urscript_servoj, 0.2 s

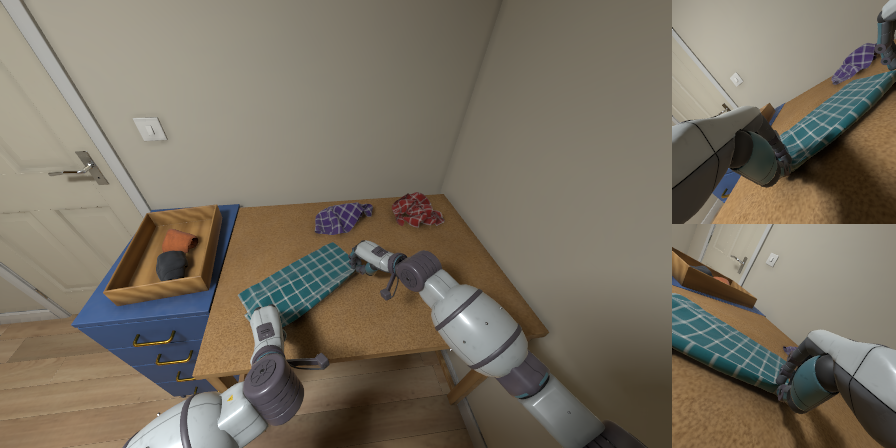R joints 28 34 -25 107 38 -41 -2, 695 -138 841, 33 21 -92, 78 49 39, 0, tips 22 53 151, 31 71 154, 6 70 153. L joints 24 36 -54 130 -32 -92 77, 507 133 840, 37 15 -92, -86 -31 -39, 0, tips 20 -52 152, 28 -67 155, 5 -66 154. Torso joints 524. Base. Head -6 41. Camera 166 -9 1507, 75 -8 -66, -10 -99 0
servoj([0.4927, 0.5884, -0.4440, 1.8642, 0.6567, -0.7141, -0.0278]) # right
rq_move(255) # right
set_thumb([0.022, 0.053, 0.151]) # right
set_index([0.031, 0.071, 0.154]) # right
set_middle([0.006, 0.070, 0.153]) # right
servoj([0.4180, 0.6352, -0.9462, 2.2671, -0.5646, -1.5972, 1.3354]) # left
rq_move(255) # left
set_thumb([0.020, -0.052, 0.152]) # left
set_index([0.028, -0.067, 0.155]) # left
set_middle([0.005, -0.066, 0.154]) # left
set_torso([0.524])
set_base([0.000, 0.000, 0.0000])
set_head([-0.1009, 0.7204])

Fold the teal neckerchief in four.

servoj([0.4763, 0.5985, -0.4426, 1.8658, 0.6623, -0.6990, -0.0330]) # right
set_thumb([0.024, 0.070, 0.144]) # right
set_index([0.030, 0.056, 0.148]) # right
set_middle([0.007, 0.064, 0.150]) # right
servoj([0.4066, 0.6268, -0.9559, 2.2596, -0.5816, -1.5951, 1.3422]) # left
set_thumb([0.024, -0.074, 0.143]) # left
set_index([0.029, -0.048, 0.147]) # left
set_middle([0.006, -0.059, 0.150]) # left
set_base([0.000, 0.000, 0.0001])
